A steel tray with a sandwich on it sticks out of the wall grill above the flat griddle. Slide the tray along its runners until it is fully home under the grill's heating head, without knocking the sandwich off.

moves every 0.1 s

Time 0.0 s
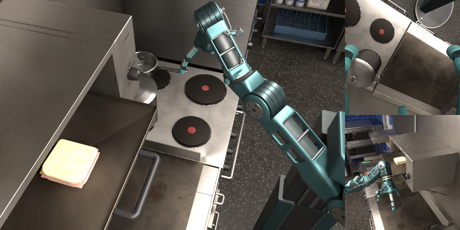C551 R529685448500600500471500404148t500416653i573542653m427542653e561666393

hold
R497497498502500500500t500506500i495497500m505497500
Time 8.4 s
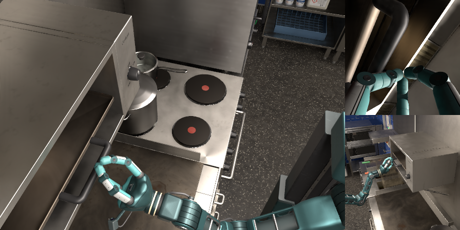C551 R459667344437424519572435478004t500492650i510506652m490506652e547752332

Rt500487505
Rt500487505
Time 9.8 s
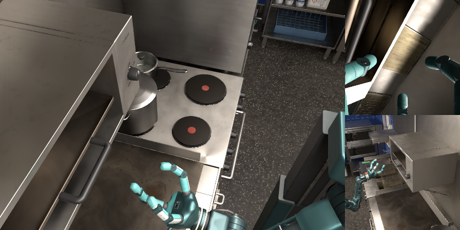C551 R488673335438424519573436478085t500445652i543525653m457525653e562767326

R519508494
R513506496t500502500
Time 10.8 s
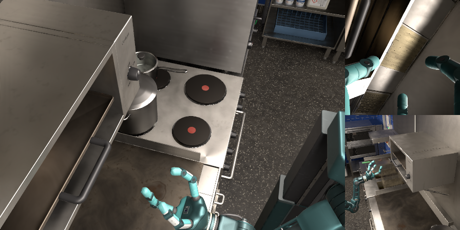C551 R494676333439423519573436478083t500450652i543525653m457525653e567770325

hold
hold
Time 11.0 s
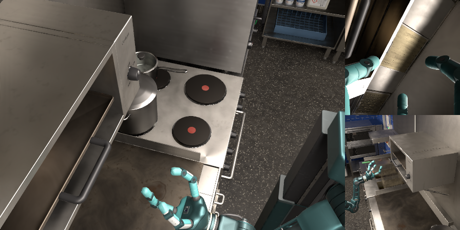C551 R494676333439423519573436478083t500450652i543525653m457525653e567770325

hold
hold
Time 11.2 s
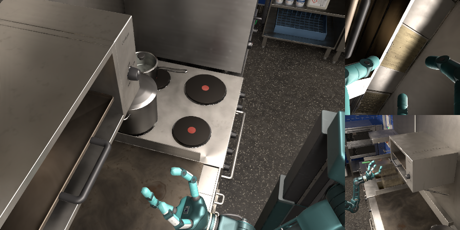C551 R494676333439423519573436478083t500450652i543525653m457525653e567770325

hold
hold
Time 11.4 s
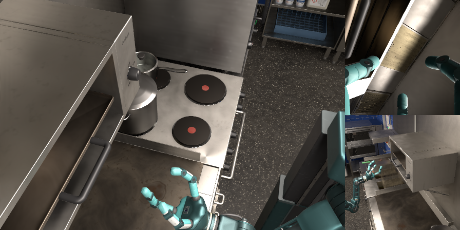C551 R494676333439423519573436478083t500450652i543525653m457525653e567770325

hold
hold
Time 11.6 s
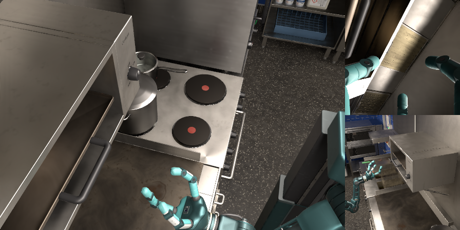C551 R494676333439423519573436478083t500450652i543525653m457525653e567770325

hold
hold
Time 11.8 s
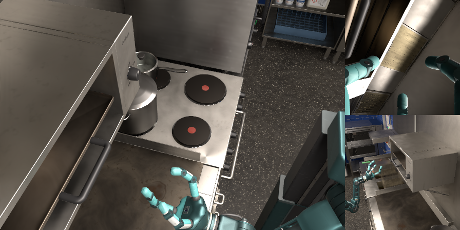C551 R494676333439423519573436478083t500450652i543525653m457525653e567770325

done
